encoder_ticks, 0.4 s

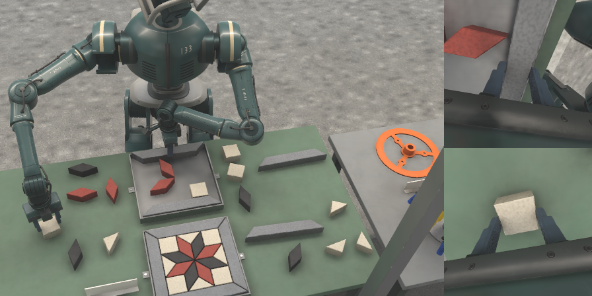R joints 84 52 -110 68 -84 66 -11, 526 -407 44, 0 1 -100, -44 90 1, 58. L joints 62 13 -99 125 -121 94 33, 219 -3 53, 1 1 -100, -99 -17 -1, 38. Torso joints 424. Base. Camera 1531 1 1584, -65 10 -76, 8 100 6
3005,2640,801,2819,1098,2797,1924,58,2759,2193,919,3466,674,3115,2421,38,424,0,0,2048

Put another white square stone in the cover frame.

3005,2640,801,2818,1098,2796,1924,46,2753,2192,912,3459,664,3108,2419,25,424,0,0,2048
